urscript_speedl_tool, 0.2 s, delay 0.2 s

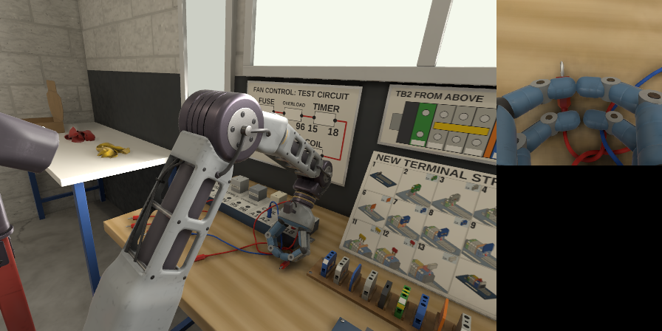R 106 434 541, -36 80 -48, -80 0 60, 0, tips 18 -10 130, 18 5 131, -18 11 131, -18 -7 130. Base. Camera 1246, 2 32 95, 100 -5 0

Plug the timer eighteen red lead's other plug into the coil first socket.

speedl(in_tool([0.000, 0.000, 0.000, 0.00, 0.00, 0.00]), a=5)
rq_move(255)
set_thumb([0.000, 0.009, 0.001])
set_index([0.000, 0.000, 0.000])
set_middle([0.000, 0.000, 0.000])
set_ring([0.000, 0.015, 0.002])
set_base([0.000, 0.000, 0.00])
